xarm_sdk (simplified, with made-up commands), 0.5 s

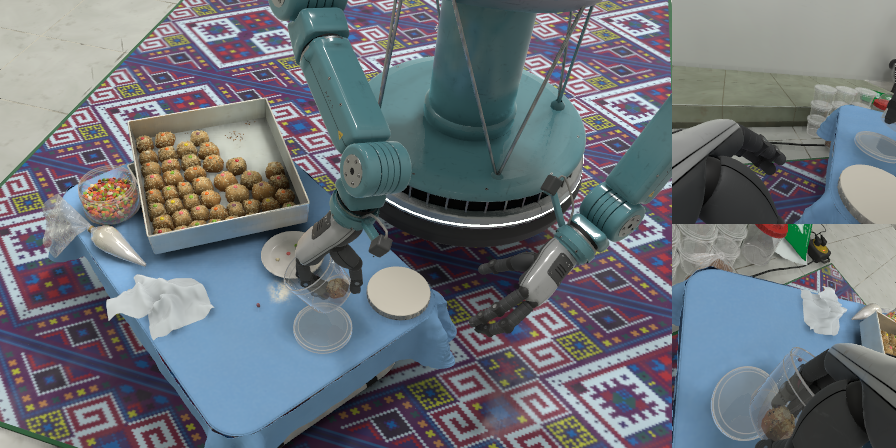R 498 -119 76, -4 30 -95, 15 -94 -31, 31, tips 15 24 124, 21 69 125, 4 70 125. L 420 87 38, 3 -75 -66, -100 -4 0, 92, tips 15 7 124, 21 -100 125, 4 -100 125. Camera 1102 39 851, -67 -18 -72, -28 96 2
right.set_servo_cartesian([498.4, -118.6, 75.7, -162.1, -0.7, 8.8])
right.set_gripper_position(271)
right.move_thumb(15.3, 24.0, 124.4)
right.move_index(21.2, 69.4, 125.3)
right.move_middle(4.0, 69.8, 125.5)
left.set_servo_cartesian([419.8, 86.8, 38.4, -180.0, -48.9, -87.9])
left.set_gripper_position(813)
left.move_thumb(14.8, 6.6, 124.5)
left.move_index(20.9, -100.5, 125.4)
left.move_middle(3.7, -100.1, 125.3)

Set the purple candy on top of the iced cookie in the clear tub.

right.set_servo_cartesian([472.1, -100.1, 69.4, -169.7, -0.9, 29.0])
right.set_gripper_position(141)
right.move_thumb(15.3, 30.9, 123.4)
right.move_index(21.2, 65.9, 124.4)
right.move_middle(4.2, 66.7, 124.6)
left.set_servo_cartesian([419.8, 86.9, 38.4, -180.0, -48.9, -87.9])
left.set_gripper_position(812)
left.move_thumb(14.8, 6.5, 124.5)
left.move_index(20.8, -100.4, 125.4)
left.move_middle(3.8, -100.3, 125.3)
